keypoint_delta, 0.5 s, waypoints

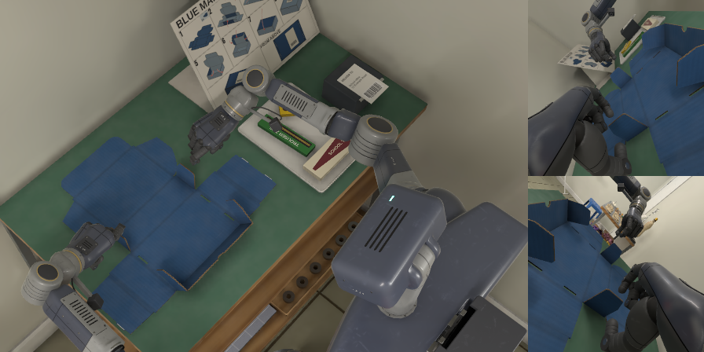R -121 1520 976, -36 92 -12, -62 -34 -71, 26, tips 16 18 106, 17 75 108, 6 43 74, -10 40 66, -22 39 60. L -323 1519 733, 5 92 38, -59 34 -73, 26, tips 16 -18 107, 16 -75 108, 6 -44 74, -10 -40 66, -22 -39 60. Base. Camera 1604, 2 85 52, 100 -2 0

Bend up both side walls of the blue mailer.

R582523526550505509553524512t500500500i500501500m500500500r500500500l501500500 L488523416496507442505523452t500500500i500500500m500500500r500500500l500500500 B500500500
